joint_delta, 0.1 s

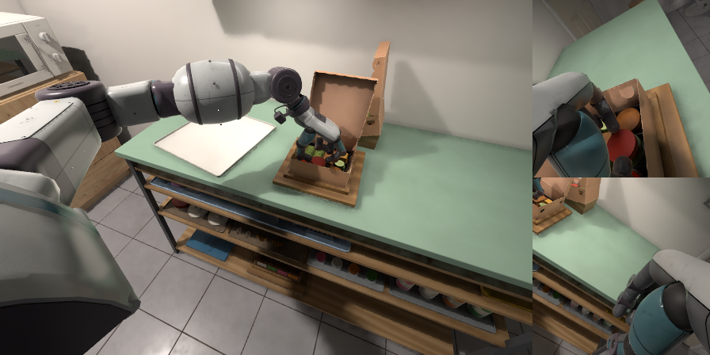R joints 148 81 -96 141 -96 70 -138, 521 -250 292, 1 0 -100, 93 38 1, 22, tips 21 36 153, 30 80 154, 6 79 154. L joints 91 68 -63 102 95 -56 -25, 724 329 74, 0 -3 -100, -62 79 -2, 22, tips 25 -29 133, 25 -86 136, 9 -56 79. Torso joints 366. Base. Head 44 44. Camera 216 57 540, 52 50 -69, 69 -72 0

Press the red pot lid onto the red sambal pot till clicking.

R500500500500500501500500t500500500m500500500 L501501489498501511495485t501496499i501505498m500500500 B500500500 E500500
